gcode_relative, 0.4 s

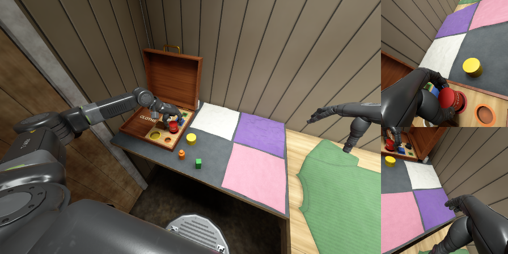R 451 -299 1101, 0 0 -100, 82 57 0, 96, tips 15 -12 123, 21 106 124, 4 106 125, -13 107 122, -28 104 102. L 503 265 904, 0 0 -100, -68 73 0, 39, tips 15 -19 124, 24 -73 125, 6 -73 126, -10 -43 56, -22 -42 51. Base. Head 18 48. Camera 73 24 1429, 62 21 -75, 31 -95 0

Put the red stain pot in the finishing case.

T2 G91 G1 X-0.1 Y-0.6 Z-3.4 A-0.4 B-0.6 C0.0 S24.0
